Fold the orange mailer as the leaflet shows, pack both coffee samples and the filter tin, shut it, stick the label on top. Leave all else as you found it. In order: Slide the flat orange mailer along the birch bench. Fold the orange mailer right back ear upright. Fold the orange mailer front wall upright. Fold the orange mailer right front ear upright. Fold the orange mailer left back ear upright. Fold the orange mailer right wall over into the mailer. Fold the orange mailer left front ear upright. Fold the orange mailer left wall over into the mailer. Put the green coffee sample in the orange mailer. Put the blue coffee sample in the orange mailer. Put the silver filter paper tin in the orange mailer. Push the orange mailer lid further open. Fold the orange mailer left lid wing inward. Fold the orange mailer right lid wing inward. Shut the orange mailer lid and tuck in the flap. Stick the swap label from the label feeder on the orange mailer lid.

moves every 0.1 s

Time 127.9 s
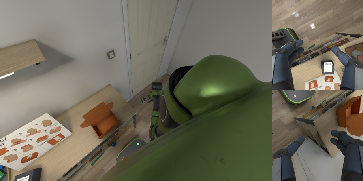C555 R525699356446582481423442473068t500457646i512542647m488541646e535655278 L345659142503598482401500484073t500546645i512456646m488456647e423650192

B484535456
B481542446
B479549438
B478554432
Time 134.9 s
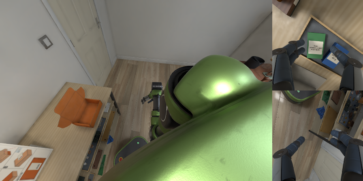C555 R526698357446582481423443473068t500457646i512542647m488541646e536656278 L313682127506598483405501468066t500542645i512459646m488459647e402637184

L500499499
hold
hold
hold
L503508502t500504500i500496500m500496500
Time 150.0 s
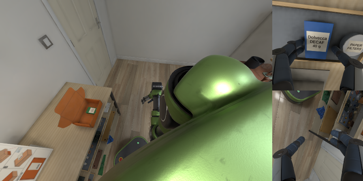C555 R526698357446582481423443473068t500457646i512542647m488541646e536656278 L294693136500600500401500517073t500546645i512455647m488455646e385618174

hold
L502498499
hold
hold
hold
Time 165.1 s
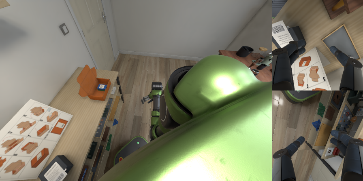C555 R526698357446582481423443473068t500457646i512542647m488541646e536656278 L354657203500600500420500440064t500541645i512460647m488460647e435654211

hold
hold
hold
L482507497500498499500t500506500i500493500m500493500
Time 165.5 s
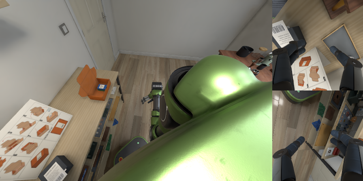C555 R526698357446582481423443473068t500457646i512542647m488541646e536656278 L354656203500600500420500440064t500541645i512460647m488460647e435654211

L463514495501496498500
L448518494501494498500
L444519493501494498500m500498500
L444519492501494498500
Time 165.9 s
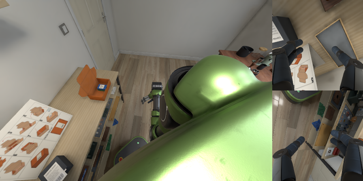C555 R526698357446582481423443473068t500457646i512542647m488541646e536656278 L338662202503600501424503435076t500547645i512454647m488454647e423651211

L445518492501494498500
L446518492501494499500
L446517492501495500500
L447517493502495501500
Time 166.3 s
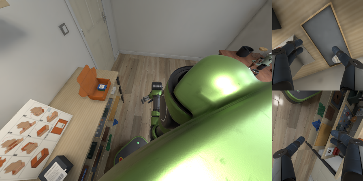C555 R526698357446582481423443473068t500457646i512542647m488541646e536656278 L318669199506600502429506430076t500547645i512454647m488454647e407645210

L448516494502495501500
L450515494502496502500
L452514495501496502500
L455513496500497503500
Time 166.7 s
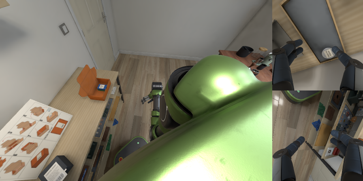C555 R526698357446582481423443473068t500457646i512542647m488541646e536656278 L300675197506600505432507427077t500547645i512454647m488454647e393636209

L457513499499498504500
L461513502497501504500
L466513505495502504500
L478508505496502504500
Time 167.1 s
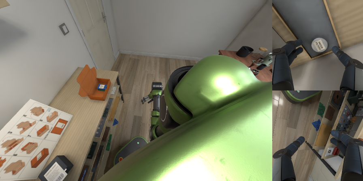C555 R526698357446582481423443473068t500457646i512542647m488541646e536656278 L285681197502600502433503426077t500547645i512453647m488454647e382626210

L490503503
L498500501
hold
hold
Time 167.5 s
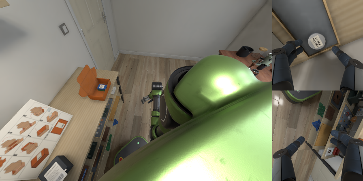C555 R526698357446582481423443473068t500457646i512542647m488541646e536656278 L282682198500600500432500427077t500547645i512453647m488454647e381624211

hold
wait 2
L502498501
hold
hold
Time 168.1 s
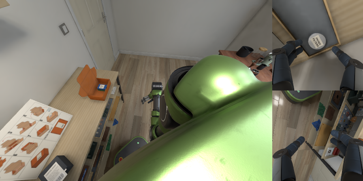C555 R526698357446582481423443473068t500457646i512542647m488541646e536656278 L282682198500600500432500427077t500547645i512453647m488454647e381625211

hold
L502508500
L503517500
L503523500
L502522500
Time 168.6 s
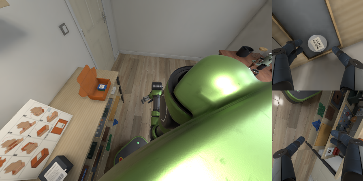C555 R526698357446582481423443473068t500457646i512542647m488541646e536656278 L283687199500600500432500427077t500547645i512453647m488454647e381625211

L501518499
L501513499
L501507499
L501503500
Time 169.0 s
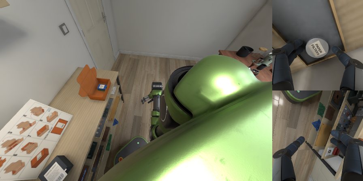C555 R526698357446582481423443473068t500457646i512542647m488541646e536656278 L283693198500600500432500427077t500547645i512453647m488454647e380624211

hold
hold
hold
Lt500491500i500508500m500508500
Lt500487500i500512500m500512500
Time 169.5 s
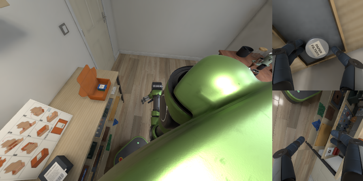C555 R526698357446582481423443473068t500457646i512542647m488541646e536656278 L283693198500600500432500427069t500543645i512457647m488457647e380624211

Lt500487500i500512500m500512500
Lt500494500i500507500m500507500
Lt500497500
Lt500494499i500504499m500504499
Lt500491499i500506499m500506499
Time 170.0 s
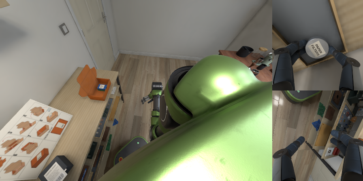C555 R526698357446582481423443473068t500457646i512542647m488541646e536656278 L283693198500600500432500427053t500535645i512465647m488465647e380624211

hold
L502495500t500491498i500507499m500508499
L502490500
L501481500
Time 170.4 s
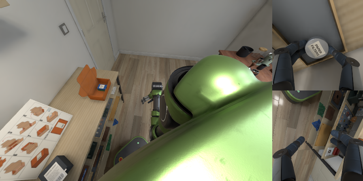C555 R526698357446582481423443473068t500457646i512542647m488541646e536656278 L283692198500600500432500427052t500534645i512465647m488465647e381624211

L501471500
L509464500500500498500
L523462501500500494500
L540465504499502491500
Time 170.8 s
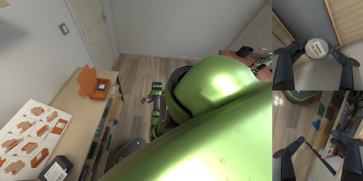C555 R526698357446582481423443473068t500457646i512542647m488541646e536656278 L286681198502600500432502427052t500534645i512465647m488465647e383627211

L554467509497504488500
L565472515494507486500
L573475520492510485500
L577480526491513485500
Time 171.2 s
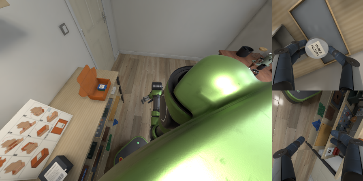C555 R526698357446582481423443473068t500457646i512542647m488541646e536656278 L307670203517598493427508432052t500534645i512465647m488465647e394636214

L579483531490515486500
L577488538489517486500
L573493544489520487500
L569498551490522489500
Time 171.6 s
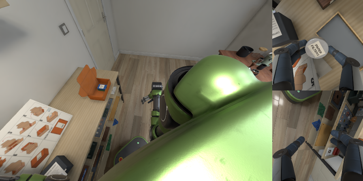C555 R526698357446582481423443473068t500457646i512542647m488541646e536656278 L334666215528593476416512447052t500534645i512465647m488465647e410646220

L565502555492523492500
L561506557494522495500
L558509558496521497500
L556511559499519499500
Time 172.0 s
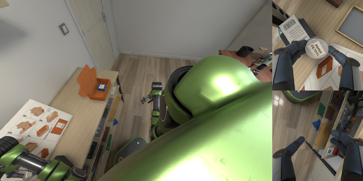C555 R526698357446582481423443473068t500457646i512542647m488541646e536656277 L356667234525588460405514470052t500534645i512465647m488465647e427652224

L555512558501518501500
L554513557504517502500
L553515555506516503500
L553516554508516502500
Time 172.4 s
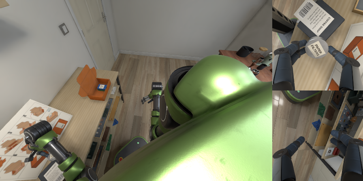C555 R526698357446582481423443473068t500457646i512542647m488541646e536656277 L375672255514590459401512492052t500534645i512465647m488465647e439654222

L553516553509515502500
L553516551511515502500
L553516550512514502500
L553515549513514501500
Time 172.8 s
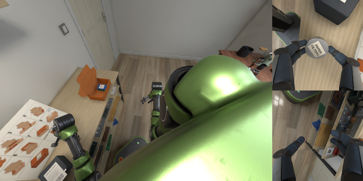C555 R526698357446582481423443473068t500457646i512542647m488541646e536656277 L393677273504594467401508512052t500534645i512465647m488465647e446655219

L554515548514514501500
L554514546515514500500
L555513544516513499500
L555511543516513498500
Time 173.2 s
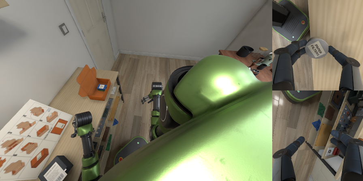C555 R526698357446582481423443473068t500457646i512542647m488541646e535656277 L412682290499599483405504530052t500534645i512465647m488465647e449655215

L554510541516512498500
L544508532513510498500
L526505518
L511502507504502499500
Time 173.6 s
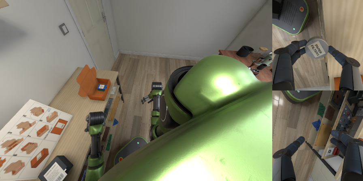C555 R526698357446582481423443473068t500457646i512542647m488541646e535656277 L428685302499600498409500542052t500534645i512465647m488465647e450656214

hold
hold
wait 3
L499500499
hold
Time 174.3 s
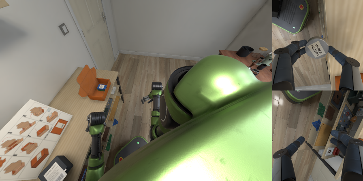C555 R526698357446582481423443473068t500457646i512542647m488541646e535656278 L428685303500600500409500542052t500534645i512465647m488465647e450656214

hold
hold
R500499499
R500496499e500497500 L500496499e500497499
R500491499e500491500 L500491499e500491500
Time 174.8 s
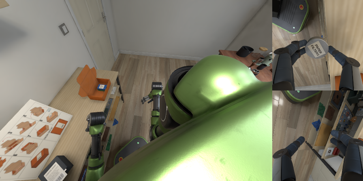C555 R526698357446582481423443473068t500457646i512542647m488541646e535656277 L428685303500600500409500542052t500534645i512465647m488465647e450656214

R500484499e500484500 L500484499e500484500
R500477499e500479500 L500477499e500479500
R500471499e500476501 L500471499e500476501
R500469499e500475501 L500469499e500475501
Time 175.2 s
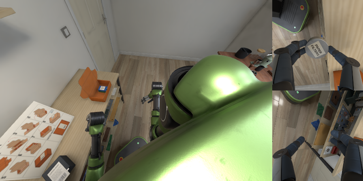C555 R526697357446582481423443473068t500457646i512542647m488541646e535657278 L428684303500600500409500542052t500534645i512465647m488465647e450657214

R500470499e500475501 L500470499e500475501
R500472499e500475501 L500473498e500475500
R500474499e500475501 L500474498e500475500
R500476499e500475500 L500476499e500475499
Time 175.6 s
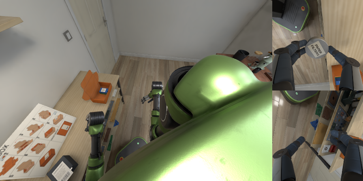C555 R525696357446582481423443473068t500457646i512542647m488541646e536657278 L428684303500600500409500542052t500534645i512465647m488465647e450657214

R500476499e500475500 L500475499e500475500
R500475499e500475500 L500475499e500475500
R500474499e500475500 L500474499e500475500
R500474499e500475500 L500475499e500475500
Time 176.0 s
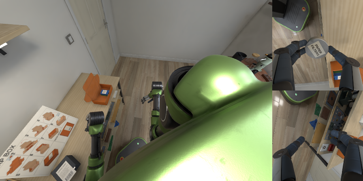C555 R525697357446582481423443473068t500457646i512542647m488541646e535657278 L428684303500600500409500542052t500534645i512465647m488465647e450657214

R500474499e500475500 L500474499e500475500
R500474499e500475500 L500474499e500475500
R501475499e500475500 L500475498e500475499
R501475499e500475500 L500476498e500475499
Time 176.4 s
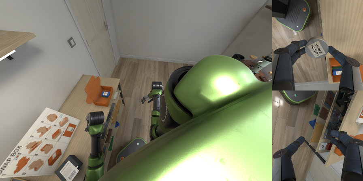C555 R526697357446582481423443473068t500457646i512542647m488541646e535657278 L428684303500600500409500542052t500534645i512465647m488465647e450657214

R500476498e500475500 L500477498e500475499
R500479498e500475499 L501479499e500475499
R500485498e500479499 L501485499e500479498
R500492499 L500492499
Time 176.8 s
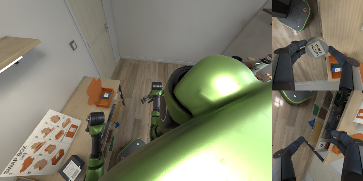C555 R526698357446582481423443473068t500457646i512542647m488541646e535656278 L428686303500600500409500542052t500534645i512465647m488465647e450656214

hold
hold
hold
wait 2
B501499501
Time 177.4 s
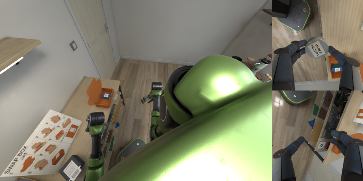C555 R526698357446582481423443473068t500457646i512542647m488541646e535656277 L428686303500600500409500542052t500534645i512465647m488465647e450656213

B503494505
B506487510
B509480515
B512474520
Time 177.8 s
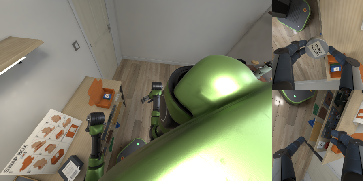C555 R526698358446582482423443473068t500457646i512542647m488541646e536656277 L428686304500600500409500542052t500534645i512465647m488465647e450656214

B515468525
B518462530
B521457534
B523452537
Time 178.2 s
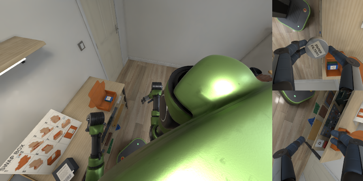C555 R525698357446582481423443473068t500457646i512542647m488541646e535656275 L428685303500600500409500542052t500534645i512465647m488465647e448656212

B525448540
B528445544
B530442547
B530439548
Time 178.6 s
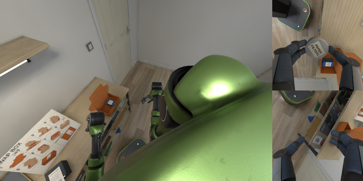C555 R525698357446582481423443473068t500457646i512542647m488541646e534656274 L428685303500600500409500542052t500534645i512465647m488465647e448656212

B531438549
B532437550
B532436551
B532436550
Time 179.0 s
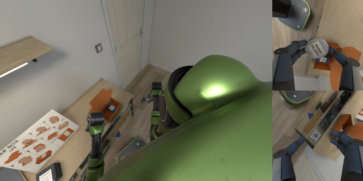C555 R525698357446582481423443473068t500457646i512542647m488541646e534656274 L428685303500600500409500542052t500534645i512465647m488465647e448656211

B532438549
B531440548
B529442546
B527445544
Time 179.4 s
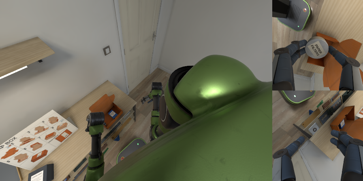C555 R525698357446582481423443473068t500457646i512542647m488541646e534656273 L428686303500600500409500542052t500534645i512465647m488465647e448656211

B525449541
B523453537
B521457533
B518462530
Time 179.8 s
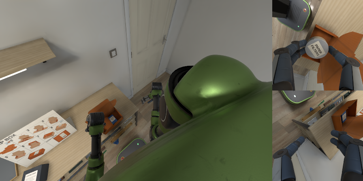C555 R525698357446582481423443473068t500457646i512542647m488541646e534656274 L428685303500600500409500542052t500534645i512465647m488465647e448656211

B515468525
B512475520
B509481515
B506487510
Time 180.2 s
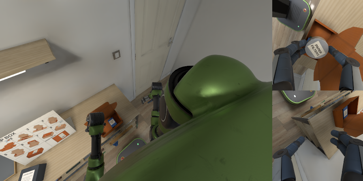C555 R525698356446582481423443473068t500457646i512542647m488541646e535655275 L428686302500600500409500542052t500534645i512465647m488465647e449656211

B503494505
hold
L500499498
hold
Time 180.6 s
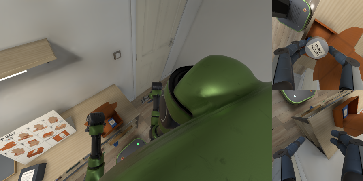C555 R526698357446582481423443473068t500457646i512542647m488541646e536656277 L428685303500600500409500542052t500534645i512465647m488465647e450656213

hold
hold
L498517503
L494535506
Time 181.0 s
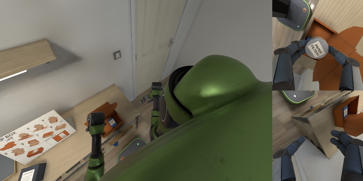C555 R525698357446582481423443473068t500457646i512542647m488541646e535656277 L427689304500600500409500542052t500534645i512465647m488465647e450656213

L492549506499499500500
L491552507
L493553507501500500500
L494554506
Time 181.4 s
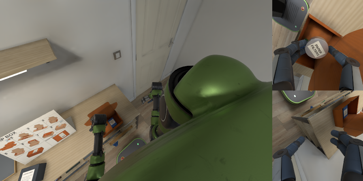C555 R526698357446582481423443473068t500457646i512542647m488541646e536656278 L425708307500600499409501541052t500534645i512465647m488465647e450656214

L496554503
L498552500
L500545499
L500536499
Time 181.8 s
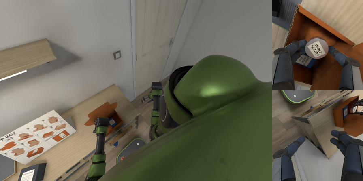C555 R526698357446582481423443473068t500457646i512542647m488541646e535656277 L424726307500600499409500541052t500534645i512465647m488465647e450655215

L500529499
L500526499
L500521498
L501515499
